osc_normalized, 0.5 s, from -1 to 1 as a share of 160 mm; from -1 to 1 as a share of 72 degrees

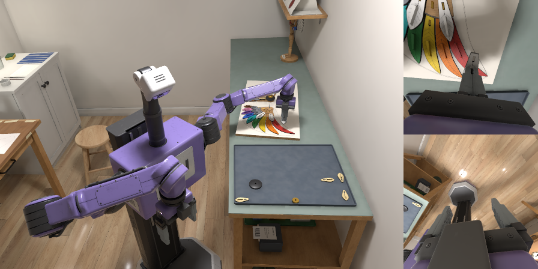R 376 -196 1151, 0 0 -100, 0 -100 0, 94. L 145 753 937, 1 0 -100, 89 46 0, 5. Base. Camera 853 -524 1893, -59 55 -59, 72 70 -6

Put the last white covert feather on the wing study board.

[0.000, 0.000, 0.000, 0.000, 0.000, 0.000, -1.00, -0.566, 0.111, -0.116, 0.001, 0.003, -0.058, 0.99, 0.000, 0.000, 0.000]
